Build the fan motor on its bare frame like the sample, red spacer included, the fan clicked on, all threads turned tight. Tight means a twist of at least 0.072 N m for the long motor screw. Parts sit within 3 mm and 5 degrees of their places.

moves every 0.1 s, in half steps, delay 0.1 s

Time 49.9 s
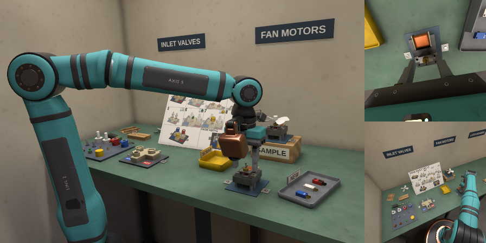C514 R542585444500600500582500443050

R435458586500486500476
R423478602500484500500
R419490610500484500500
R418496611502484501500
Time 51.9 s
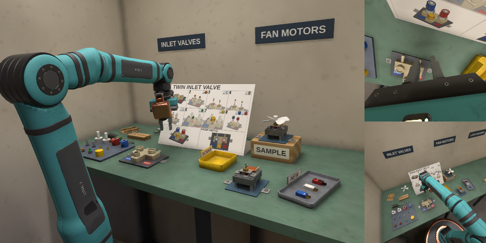C514 R476576533501600500600499493026

R417500613501480503500
R418500611501480503500
R418500611502482501500
R418500611502482501500
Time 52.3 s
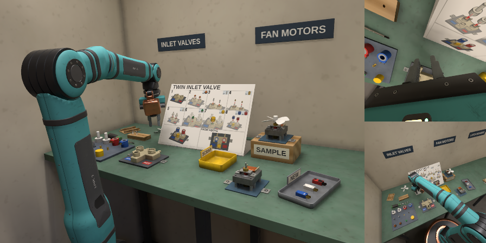C514 R462577552501600499600499505026

R418500611502482501500
R417500613502482501500
R420506612502482501500
R424522605502484501500
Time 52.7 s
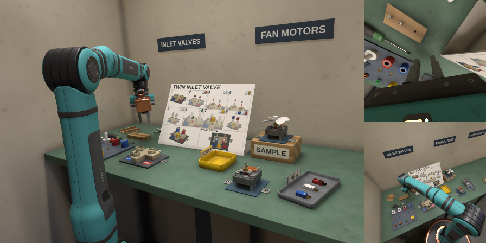C514 R448577571501600500599499515026

R432538592501486503500
R453546564501490503500
R473544536502492501500
R489528513
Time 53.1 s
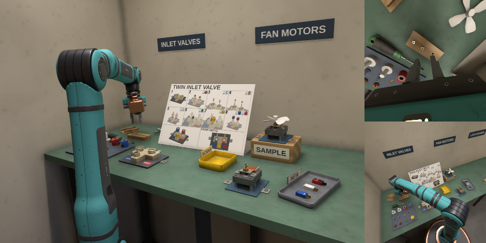C514 R436582587501600500597500524026

hold
R500502500
hold
hold
